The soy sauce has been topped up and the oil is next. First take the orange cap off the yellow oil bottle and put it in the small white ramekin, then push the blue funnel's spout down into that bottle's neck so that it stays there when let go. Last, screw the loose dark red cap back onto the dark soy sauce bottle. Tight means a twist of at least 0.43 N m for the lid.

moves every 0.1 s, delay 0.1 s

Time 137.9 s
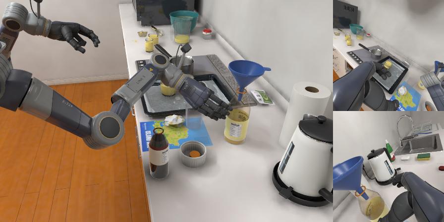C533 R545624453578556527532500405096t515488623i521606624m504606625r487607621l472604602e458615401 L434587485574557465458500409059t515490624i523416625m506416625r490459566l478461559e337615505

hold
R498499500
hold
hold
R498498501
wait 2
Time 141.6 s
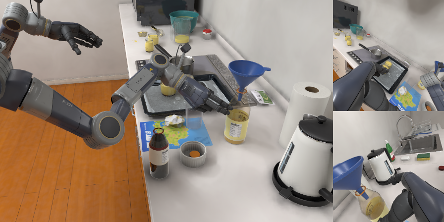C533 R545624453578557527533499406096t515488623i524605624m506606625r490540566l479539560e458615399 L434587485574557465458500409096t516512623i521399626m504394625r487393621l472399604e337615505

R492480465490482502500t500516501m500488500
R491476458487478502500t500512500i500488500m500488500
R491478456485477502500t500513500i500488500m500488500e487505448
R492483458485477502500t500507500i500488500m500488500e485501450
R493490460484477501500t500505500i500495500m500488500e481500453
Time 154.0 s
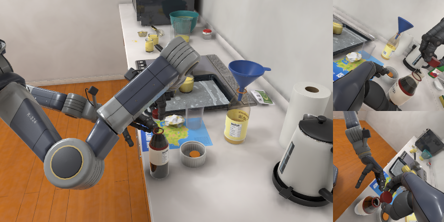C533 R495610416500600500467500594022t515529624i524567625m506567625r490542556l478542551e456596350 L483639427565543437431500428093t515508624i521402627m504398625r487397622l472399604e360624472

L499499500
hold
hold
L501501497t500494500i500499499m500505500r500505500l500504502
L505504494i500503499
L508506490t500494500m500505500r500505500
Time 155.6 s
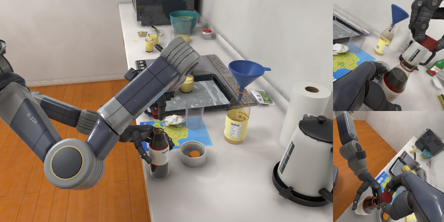C533 R495610416500600500467500594022t515529624i524567625m506567625r490543556l478542551e456596350 L495646416565542437430500428080t515501624i521406625m504406625r487405621l473404607e370618456

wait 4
L497499500
hold
L498499500
hold
hold
Lt500495500i500506500m500505500r500505500l500504502
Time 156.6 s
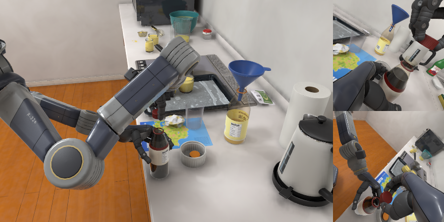C533 R495610416500600500467500594022t515529624i524567625m506567625r490543556l478542551e456596350 L495646416565542437430500428080t515501624i521405625m504406625r487405621l473404607e370618456

hold
Lt500495500i500506500m500505500r500505500l500504502
Lt500495500i500506500m500505500r500505500l500503501
Lt500495500i500506500m500505500r500505500l500504501
Lt500495500i500506500m500505500r500505500l500505500
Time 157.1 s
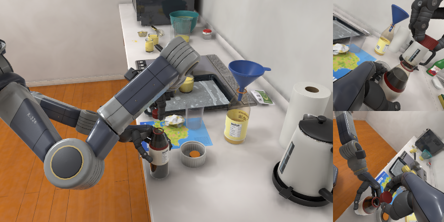C533 R495610416500600500467500594022t515529624i524567625m506567625r490543556l478542551e456596350 L495646416565542437430500428063t515493624i521415625m504414625r487413621l473412610e370618456

Lt500496500i500505500m500505500r500505500l499502500
Lt500496500i500501500m500505500r500505500l499499499
Lt500496500m500505500r500505500l499497498
Lt500492500i500505500m500502500r500505500l499502498
Lt501473496i500514499m500506499r500503500l499503498
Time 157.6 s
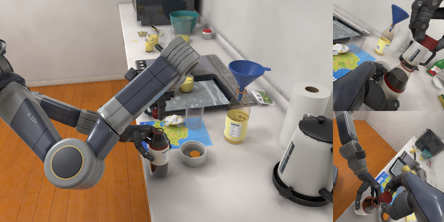C533 R495610416500600500467500594022t515529624i524567625m506567625r490543556l478542551e456596350 L495646416565542437430500428057t515490624i521418625m504418625r487419622l473417611e370618456

Lt503457488i500523496m500511497r501505499
L498501499t504453485i500525495m500513497r501507499
L498503500t504453483i499528494m500516496l500502500
L498506500l500503500
L499511500m500517496
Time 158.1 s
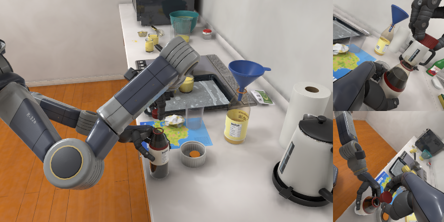C533 R495610416500600500467500594022t515529624i524567625m506567625r490543556l478542551e456596350 L495647416565542437430501428052t517486624i521419625m504418625r488418621l472422609e370618455

L498514501t503454484
L497517501
L498518500t502453483m500516497r500506500
hold
hold
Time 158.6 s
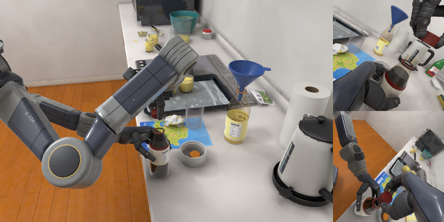C533 R495610416500600500467500594022t515529624i524567625m506567625r490543556l478542551e456596350 L495647416566540437430502428052t520485624i522419625m505418625r488418621l472423609e370618453

R501503500500499500500
R501507499
R501512499500498500500
R501514499500498500500
R501512499
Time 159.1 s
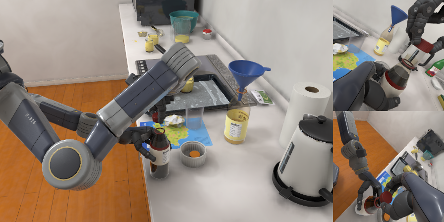C533 R495615416500600500464500593022t515529624i524567625m506567625r490543556l478542551e456598351 L495647416566540437430503428052t520485624i522419625m505418625r488418621l472423609e370618453

R501509499499499500500
R500505499
hold
hold
hold
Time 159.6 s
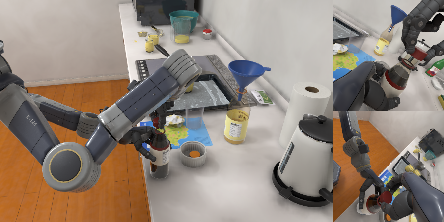C533 R495617416500600499463501593022t515529624i524567625m506567625r490543556l478542551e455599351 L495647416566540437430503428052t521485624i522419625m505418625r488418621l472423609e370618453

hold
R501500500
hold
R501500500
hold
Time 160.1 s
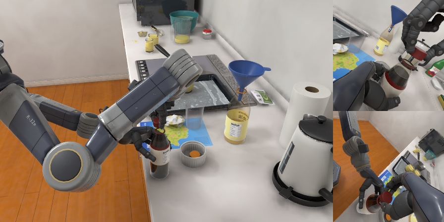C533 R496618416500600499463501593022t515529624i524567625m506567625r490543556l478542551e455599351 L495647416566540437430503428052t521485624i522419625m505418625r488418621l472423609e370618453

Rt503532486i497481493
hold
R500501499
R500502499
R500504500501500500500
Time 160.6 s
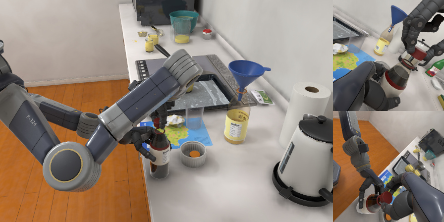C533 R496618416500600499463501593022t514529624i524567625m506567625r490543556l478542551e455600351 L495647416566540437430503428052t521485624i522419625m505418625r488418621l472423609e370618453

R500506500
R500507499
R500507499
R501508500
R501508500
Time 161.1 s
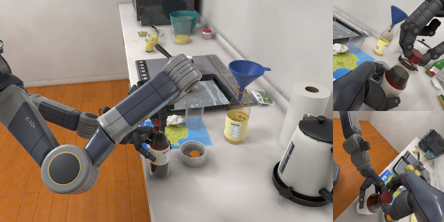C533 R496621416500600500463500593022t514529624i524566624m506566625r490543556l478542551e454602351 L495647416566540437430503428052t520485624i522419625m505418625r488418621l472423609e370618453

R500504500
Rt506533486m499484494
hold
hold
R501503499500518500500e488507490
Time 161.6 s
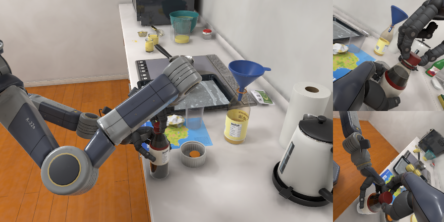C533 R496622416500600500463500593022t514529624i524566624m506566625r490543556l478542551e454602351 L495648416566540437430503428051t520485624i522419625m505418625r488418621l472423609e370618453

R500503499500536500500
R499503498500542500500
R500503499500543501500
R500503500500543501500e478528505
R500503499500543500500e482533516
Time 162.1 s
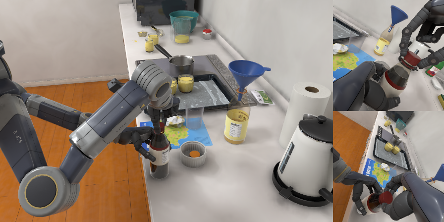C533 R495622416500600501537500593022t514529624i524566624m506566625r490543556l478542551e442613347 L495648416566541437430503428051t520485624i522419625m505418625r488418622l472423609e370618453

R500503499500544500500
R501503500500544500500
R501503499499544501500
R500503499499543501500
R500503500500543500500e513497512
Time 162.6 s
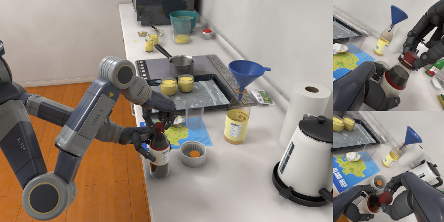C533 R495622416500600500590500544022t514529624i524566624m506566625r490543556l478542551e439620353 L495648416566540437430503428051t520485624i522419625m505418625r488418622l472423609e370618453

R500503500500541500500
R501502499500526500500
R501502499
hold
hold
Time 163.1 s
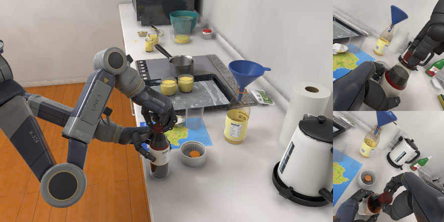C533 R495622416501600501600500499022t514529624i524566624m506566625r490543556l478542551e445619359 L495648416566540437430503429051t520485624i522419625m505418625r488418622l472423609e370618453

R501502500t505525491i497486496m500488496
R502501500499499501500t502509498i499495499m500496499
Rt500499500i500501500m500501500
R501502500500499500500t500498500i501502500m500502500
Rt500498500i500503500m500503500
